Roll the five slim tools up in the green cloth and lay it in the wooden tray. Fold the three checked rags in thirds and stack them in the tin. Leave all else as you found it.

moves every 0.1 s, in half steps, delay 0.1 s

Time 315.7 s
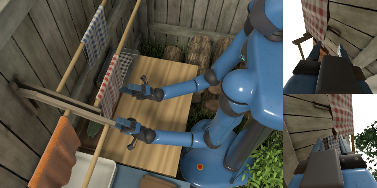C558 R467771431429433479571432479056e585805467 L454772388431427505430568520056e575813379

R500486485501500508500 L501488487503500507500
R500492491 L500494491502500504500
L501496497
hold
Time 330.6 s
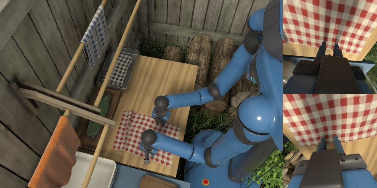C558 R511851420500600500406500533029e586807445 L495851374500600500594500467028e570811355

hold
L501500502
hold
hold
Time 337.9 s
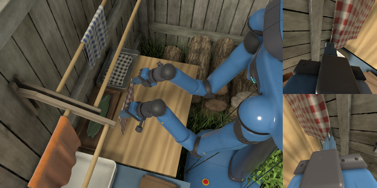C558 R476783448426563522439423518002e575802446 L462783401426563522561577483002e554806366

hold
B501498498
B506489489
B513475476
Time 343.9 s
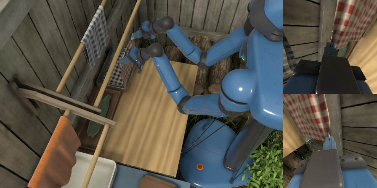C558 R476778525422559522443419516002e576799494 L460778479422559522556581484002e544796420

R491500533 L496500530501500502500
R490500531501500502500 L494500531
R489500529501500502500 L493500529
R489500529 L494500527
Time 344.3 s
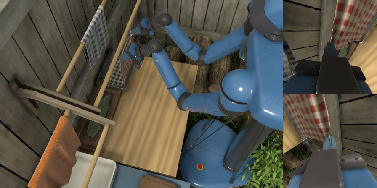C558 R474778532422558522444419516002e575797497 L459778486422558522556581484002e543794423

R490502526 L495500524501500502500
R492502521501500502500 L495500522
R493500519 L496500520
R494500516 L495502513
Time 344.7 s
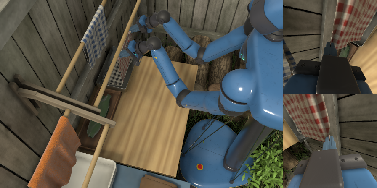C558 R472778537421557523445418516002e574796499 L458778490421558522555582484002e543792426

R494502511 L495502509
R496504506 L495504504
R496506502 L497506503
R498510501 L498510501
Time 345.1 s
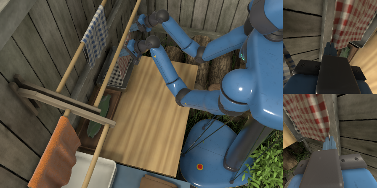C558 R470779539421557523445418516002e573795500 L457779492421558523555582484002e542791427

R498514501 L498514501
R498514501 L498516501
R498512501 L498514501
R498510501 L498510501
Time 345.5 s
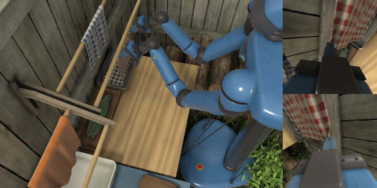C558 R470782540421557523445418516002e574796500 L456782493421558522555582484002e543792426

R500508500 L500506500
hold
hold
hold
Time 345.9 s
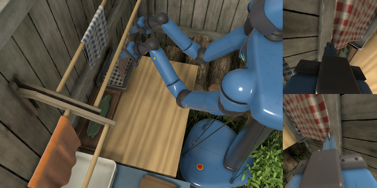C558 R470783540421557523445418516002e575797499 L456783493421558522555582484002e543792425

L500500500
hold
R501498502
hold
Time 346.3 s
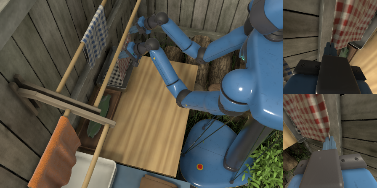C558 R470783540421557523445418516002e575797499 L456784493421558523555582484002e543792425

hold
hold
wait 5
R500502500 L500500500
R497504499 L497502499
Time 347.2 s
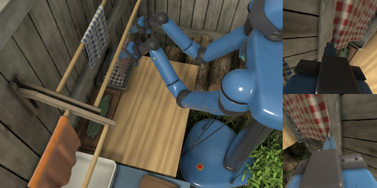C558 R470783540421557523445418516002e575797499 L456784493421558523555582484002e543792425

R495508498 L493506499
R492510497 L492510497
R489512496 L490512498
R488512497 L490512498
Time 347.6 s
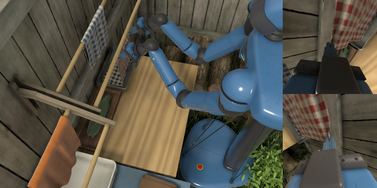C558 R469785540421557523445418516002e575797499 L455785493421558522555582484002e543792425

R488512499 L489512500
R489510500 L489510500
R490510502 L489508500501502502500
R488508503 L488508503
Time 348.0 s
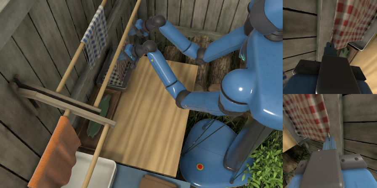C558 R466788539421557523445418516002e574797499 L452788493421558522555582484002e542792424

R488508503 L488508503
R486506504 L486508504
R485506505 L485508505
R485508505 L485508505
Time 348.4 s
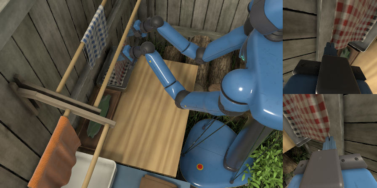C558 R463790540421557523445418516002e573796499 L450790493421557523555582484002e541792424

R486508504 L486506502
R486506504 L486506502
R488504503 L488506503
R490504502 L490504502
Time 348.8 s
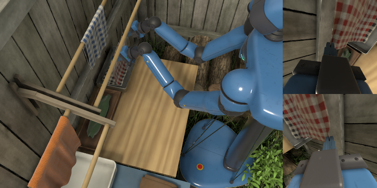C558 R460792541421557523445418516002e571794499 L446792494421557523555582484002e539791425

R494502501 L492502501
R496502500
L500500500
hold
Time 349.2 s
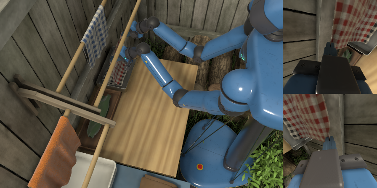C558 R458793541421557523445418516002e570794500 L444792495421557523555582484002e539790425

hold
hold
hold
L501498502
hold
